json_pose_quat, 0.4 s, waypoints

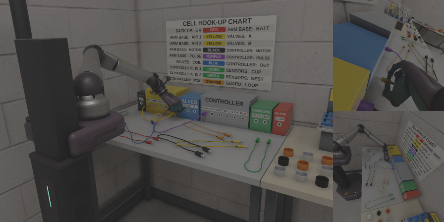R 654 -13 46, 27 -4 -96, -10 -100 1, 1, tips 19 34 106, 21 55 108, 7 45 62, -10 44 55, -22 43 50. Base. Camera -580 -785 509, 79 54 -29, 56 -83 -4
{"arm": {"position": [0.654, -0.013, 0.046], "rotation": [0.011, 0.989, -0.048, 0.137], "gripper": 0.001, "thumb": [0.019, 0.034, 0.106], "index": [0.021, 0.055, 0.108], "middle": [0.007, 0.045, 0.062], "ring": [-0.010, 0.044, 0.055], "little": [-0.022, 0.043, 0.050]}, "base": [0.000, 0.000, 0.000]}

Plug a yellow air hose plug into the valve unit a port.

{"arm": {"position": [0.667, -0.013, 0.047], "rotation": [0.011, 0.990, -0.047, 0.135], "gripper": 0.000, "thumb": [0.021, 0.043, 0.103], "index": [0.021, 0.046, 0.103], "ring": [-0.010, 0.043, 0.056]}}
